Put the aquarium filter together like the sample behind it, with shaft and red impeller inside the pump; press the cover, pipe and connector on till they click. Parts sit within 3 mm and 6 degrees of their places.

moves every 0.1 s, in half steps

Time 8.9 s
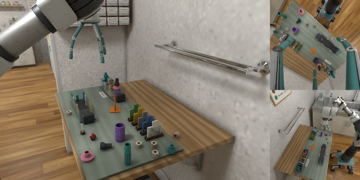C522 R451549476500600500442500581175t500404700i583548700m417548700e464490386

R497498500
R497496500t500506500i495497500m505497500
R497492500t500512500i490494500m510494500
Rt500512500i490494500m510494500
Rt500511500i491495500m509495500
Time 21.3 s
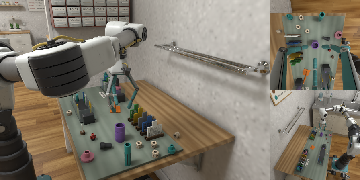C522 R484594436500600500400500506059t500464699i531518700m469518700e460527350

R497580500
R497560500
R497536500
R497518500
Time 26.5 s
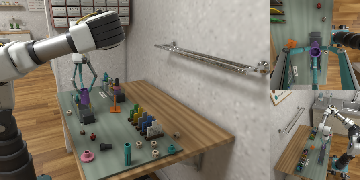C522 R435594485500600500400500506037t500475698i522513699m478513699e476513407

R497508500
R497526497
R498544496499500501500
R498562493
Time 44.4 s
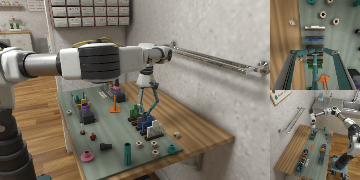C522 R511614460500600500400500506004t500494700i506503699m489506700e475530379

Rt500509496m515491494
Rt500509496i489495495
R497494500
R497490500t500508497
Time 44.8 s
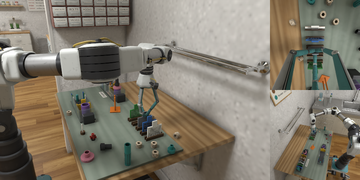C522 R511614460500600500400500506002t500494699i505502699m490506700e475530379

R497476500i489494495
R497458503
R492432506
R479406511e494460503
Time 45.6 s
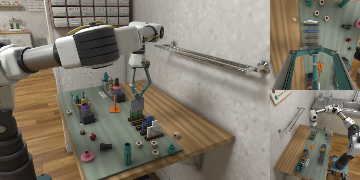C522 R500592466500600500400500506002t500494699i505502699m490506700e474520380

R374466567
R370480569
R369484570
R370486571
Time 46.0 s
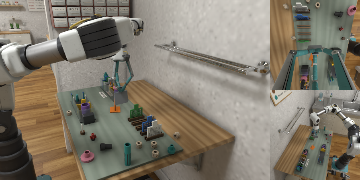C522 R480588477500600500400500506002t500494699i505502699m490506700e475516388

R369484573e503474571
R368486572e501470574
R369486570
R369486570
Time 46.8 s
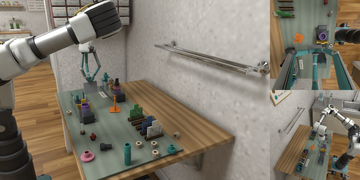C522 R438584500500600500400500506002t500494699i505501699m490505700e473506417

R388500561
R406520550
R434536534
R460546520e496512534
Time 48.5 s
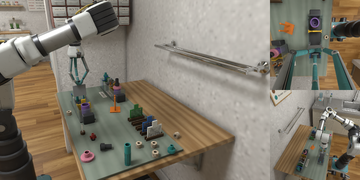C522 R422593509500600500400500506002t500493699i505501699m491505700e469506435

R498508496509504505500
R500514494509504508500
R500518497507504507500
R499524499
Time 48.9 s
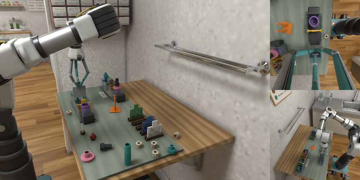C522 R422595508496600505400496509002t500493699i505501699m491505700e471509431

R499530501
R497542500
R497554500
R497560500
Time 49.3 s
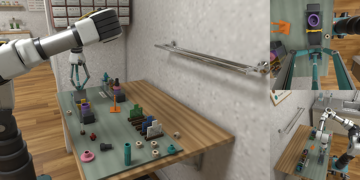C522 R423602508495600506401495509002t500493699i505501699m491505700e473512431

R496560502
R497552500
R497540500
R497526500
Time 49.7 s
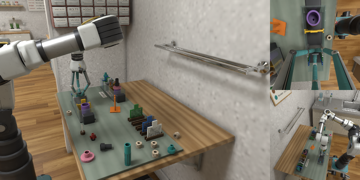C522 R422611508495600506401495509002t500493699i505501699m491505700e474517433

R499514501
hold
R499502501
hold
Ri488495496m513491495
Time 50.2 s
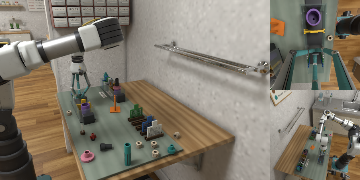C522 R422613508495600506401495509002t500493699i505501699m491505700e474518433

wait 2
R497498500t500504499i494498497m507495497
R497496500t500501500i500500499m501500500
R497494500t500499500i501500500m499501500
Rt500498500i501501500m499501500
Rt500497500i502501500m499501500
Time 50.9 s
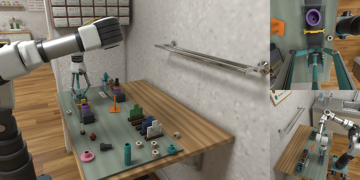C522 R422612508495600506401495509006t500492699i506502699m488507700e474518433

Rt500497500i502501500m498501500
Rt500493500i507505500m495503499
Ri506505500m497502499
Rm499500499
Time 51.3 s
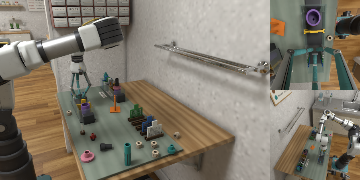C522 R422612508495600506401495509018t500485699i512506699m485509699e474518433

Ri502502500
R497494503
R499486501
R500466500
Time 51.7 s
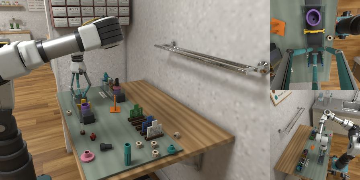C522 R422612508495600506401495509020t500484699i514507699m485508699e474518433

R505448494t500499500i501501500m500501500
R526438480
R548442465
R577464445499498499500
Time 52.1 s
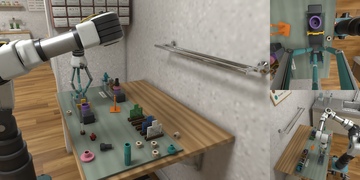C522 R426603506496600506401495509021t500483699i515508699m485509699e474514427

R597482432
R611496422497498497500e516512382
R616502417e510516376
R619502416e503516378
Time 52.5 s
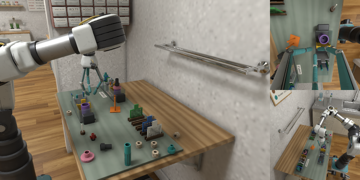C522 R443601494496600505400496508021t500483699i515508699m485509699e477515408

R620502415497500497500
R620504415497498497500
R619504416497498497500
R619504416497498497500
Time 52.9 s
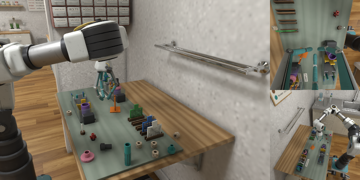C522 R463602480497600504400496508021t500483699i515508699m485509699e476519390

R620502415
R619504414496500496500
R619504414e481514432
R619504416496498496500
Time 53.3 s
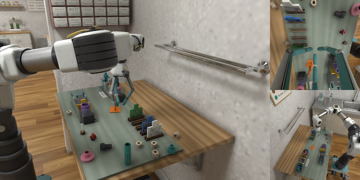C522 R483603466498600503400498507021t500483699i515508699m485509699e473523376

R621502418
R619502416
R616502417497500497500
R609502421
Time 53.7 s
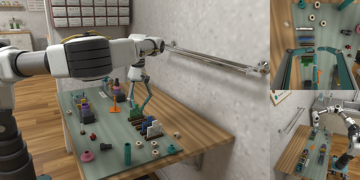C522 R503604452498600502400498506021t500483699i515508699m485509699e471525369

R597500432497498497500
R578500444
R560500457
R538500473498500496500
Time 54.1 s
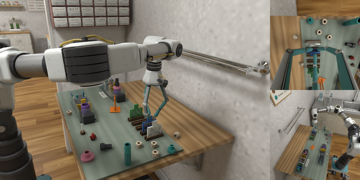C522 R518605442499600501400499506021t500483699i515508699m485509699e470527367

R522498485
hold
hold
hold
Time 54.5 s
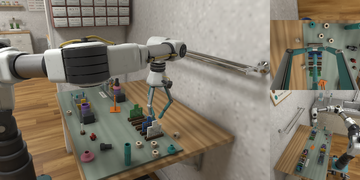C522 R521605440500600500400500506021t500483699i515508699m485509699e470527366

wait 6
R496496502
Re500494503
hold
hold
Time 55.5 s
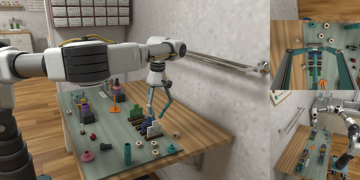C522 R521604440500600500400500506021t500483699i515508699m485509699e470526367

hold
hold
hold
R496500502
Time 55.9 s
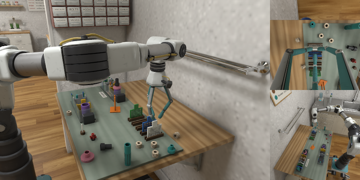C522 R521605440500600500400500506021t500483699i515508699m485509699e470526367

R497506500
R497518500
R497532500t500503500i498499500m502499500
R497538500t500505500i497498500m503498500
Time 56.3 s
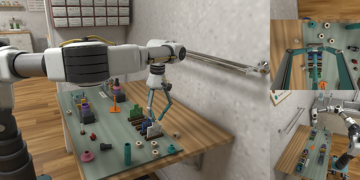C522 R521608440500600500400500506019t500485699i514508699m486508699e470527367

R497540500t500505500m503498500
R497528500t500505500i497498500m503498500
R497518500500500500500t500505500i497498500m503498500
R497508500t500505500i497498500m503498500
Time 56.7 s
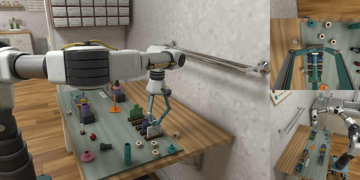C522 R521613440500600500400500506009t500491700i510505699m489506699e470530367

Rt500501500i497498500m499500500
Rt500499500i497499501
Ri497499501
Ri496498500
Ri495497500
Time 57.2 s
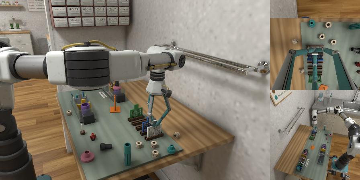C522 R521614440500600500400500506008t500491700i507504700m488507699e470530367

Rt500504499i495498498m504498499
Rt500508497i491496496m510495497
R497494500t500510496i489494494m513493495
R496490502
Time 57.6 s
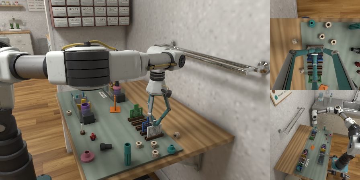C522 R521614440500600500400500506003t500494699i504502699m489506699e470530367

R496476502
R496456502
R499428501
R497398500
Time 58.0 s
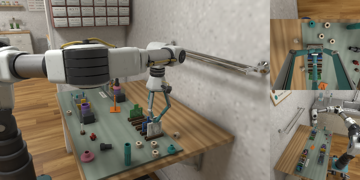C522 R521608440500600500400500506002t500494698i504502699m489506699e470528366

R489378506
R477366517e493452510
R455376532e497452516
R429400552e497458516
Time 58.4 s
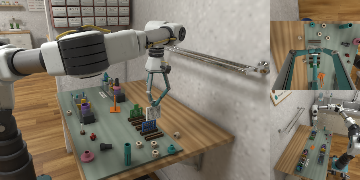C522 R518588442500600500400500506002t500494698i504502699m489506699e469521367

R406430568e500464521
R389458580
R382480585
R380490588
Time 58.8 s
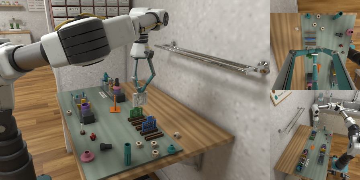C522 R503580454501600500400501506002t500494698i504502699m489506699e469515371

R378494587
R377494588
R377496588e511476559
R377496588e510474569
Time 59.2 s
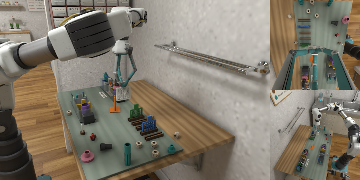C522 R483579468501600500400501506002t500494698i504502699m489506699e471512380

R377496588e508470577
R377496588
R378494589
R377494588
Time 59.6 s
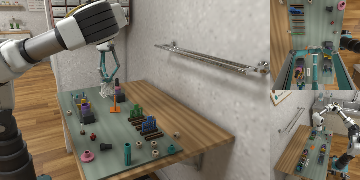C522 R464579482501600500400501506002t500494698i504502699m489506699e473506395

R377496588
R377496588
R377496588e484472610
R378496589e476470613
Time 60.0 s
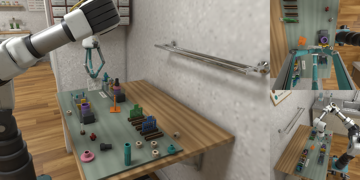C522 R444578497501600500400501506002t500494698i504502699m489506699e471502413

R381500586
R384510583
R400530571
R422554556
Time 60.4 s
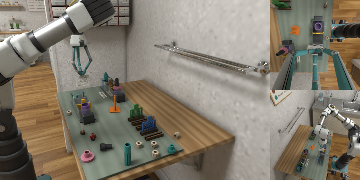C522 R426580510501600500400501506002t500494698i504502699m489506699e466498432

R449568535
R473568518
R486552506
R493534502
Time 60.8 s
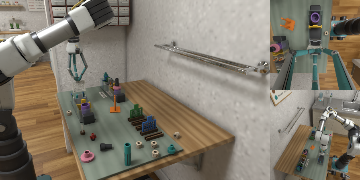C522 R419590515500600500400500506002t500494698i504502699m489506699e465502440

hold
hold
hold
hold
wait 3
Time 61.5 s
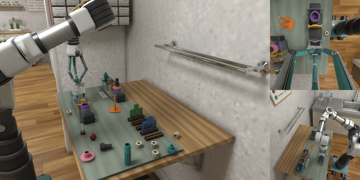C522 R419593515500600500400500506002t500494698i504502699m489506699e465503441

hold
R497500500
R499504499501500501500
R498508496504498504500
R500514494507496504500
R500518494
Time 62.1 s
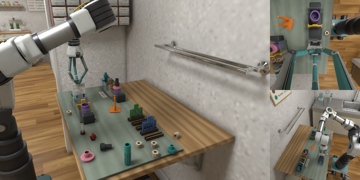C522 R419594514499600502400498505002t500494698i504502699m489506699e467504439

R498522496
R499528499
R497534500
R496546502
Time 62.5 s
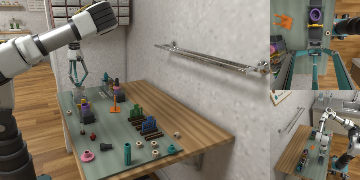C522 R420598514498600503400498504002t500494698i504502699m489506699e468507439

R496554502
R497558500
R497556500
R497546500
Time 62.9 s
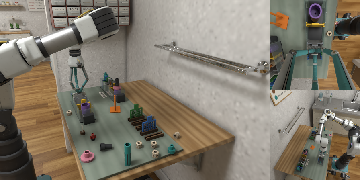C522 R419608514498600503400498504002t500494698i504502699m489506699e469511441

R499534501
R499522501
R497514500
R497506500
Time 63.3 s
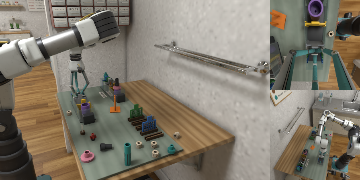C522 R420612514498600503400498504002t500494698i504502699m489506699e469514442

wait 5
R499500501
hold
hold
R497498500t500506498i492496496m510495496
R497496500t500499499i499500498m504498498
Rt500492501i507504500m498501500
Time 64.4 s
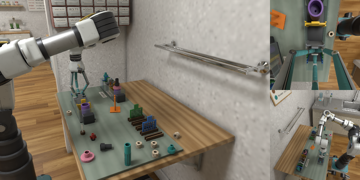C522 R420613514498600503400498504003t500494698i505502698m489506699e469514442

Rt500490501i510506501m496502501
R497496500t500491502i510507502m496502501
Rt500496501i505503501
Ri501501500m499501500
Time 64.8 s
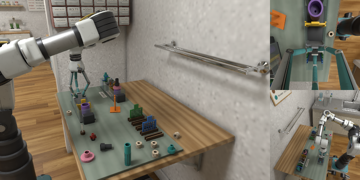C522 R420612514498600503400498504021t500483700i515508700m485508700e469514442

hold
R499496501m501500500
R499494501
R499480501
R499460499
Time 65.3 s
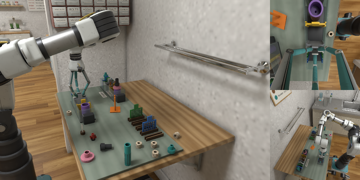C522 R420611514498600503400498504020t500483700i514508699m486508700e469513442

R508440494i501500500m499501500
R525426487
R553432478e511474437
R582452466e517486421
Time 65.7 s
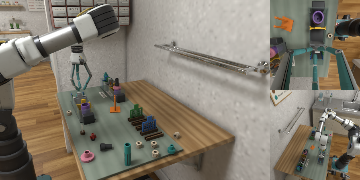C522 R425600512498600504400498504022t500483700i515508699m485509700e470509436

R604476457
R621496450497500500500
R628506449
R630510446497502497500
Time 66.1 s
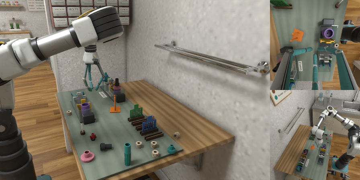C522 R445599504498600503400498504022t500483700i515508699m485509700e474510421

R630510446
R629512444
R630512446497502497500
R630512446
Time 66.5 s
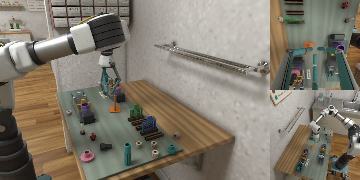C522 R466601495499600502400498505022t500483700i515508699m485509700e476515407

R629510447
R628510446497500497500e502518450
R622510449
R612508454
